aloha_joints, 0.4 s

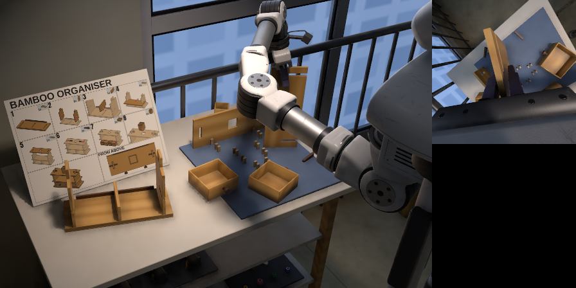R joints -5 97 83 67 73 94 68, 755 -345 251, -17 -19 -97, -74 68 0, 17. Torso joints 622. Base. Camera -92 927 1081, 54 -61 -58, -74 -68 3
[-0.091, 1.685, 1.444, 1.174, 1.274, 1.635, 1.190, 0.15, 0.622, 0.000, 0.000, 0.000]

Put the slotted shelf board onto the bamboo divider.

[-0.137, 1.554, 1.348, 1.076, 1.138, 1.625, 1.321, 0.15, 0.622, 0.000, 0.000, 0.000]
